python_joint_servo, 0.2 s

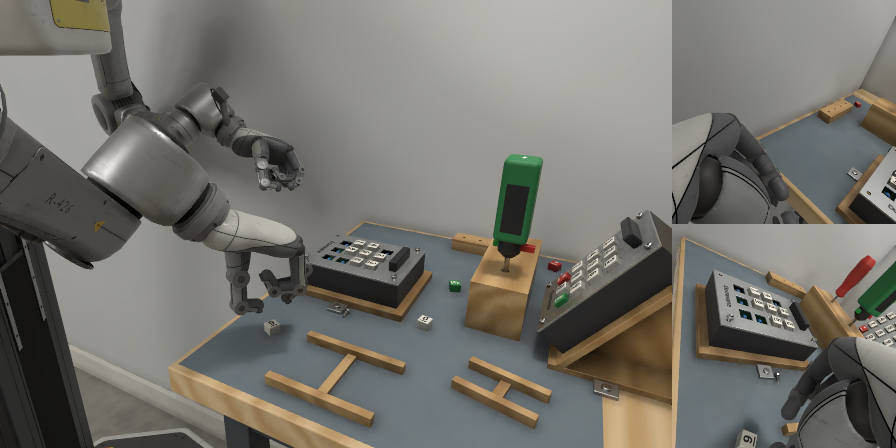R joints 29 72 -100 130 -30 -56 104, 362 -248 930, 8 3 -100, 96 27 9, 11, tips 16 31 122, 18 70 124, 7 46 80, -11 43 71. L joints -10 35 -53 130 -22 -53 109, 395 80 980, 21 -69 -69, -92 -38 9, 3, tips 17 -36 122, 18 -65 124, 7 -47 81, -11 -44 71. Torso joints 921. Base. Camera 361 -742 1230, 15 92 -36, 99 -16 1
right.servo_j([0.499, 1.253, -1.752, 2.268, -0.529, -0.979, 1.822])
right.gripper.move(0.011)
right.move_thumb(0.016, 0.031, 0.122)
right.move_index(0.018, 0.070, 0.124)
right.move_middle(0.007, 0.046, 0.080)
right.move_ring(-0.011, 0.043, 0.071)
left.servo_j([-0.176, 0.616, -0.928, 2.271, -0.381, -0.922, 1.902])
left.gripper.move(0.003)
left.move_thumb(0.017, -0.036, 0.122)
left.move_index(0.018, -0.065, 0.124)
left.move_middle(0.007, -0.047, 0.081)
left.move_ring(-0.011, -0.044, 0.071)
torso.move(0.921)
base.move(0.000, 0.000, 0.000)

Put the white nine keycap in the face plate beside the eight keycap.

right.servo_j([0.475, 1.196, -1.742, 2.258, -0.517, -1.057, 1.831])
right.gripper.move(0.009)
right.move_thumb(0.017, 0.032, 0.122)
right.move_index(0.018, 0.069, 0.124)
right.move_middle(0.007, 0.047, 0.080)
right.move_ring(-0.011, 0.043, 0.072)
left.gripper.move(0.004)
left.move_index(0.019, -0.065, 0.123)
left.move_ring(-0.010, -0.044, 0.072)
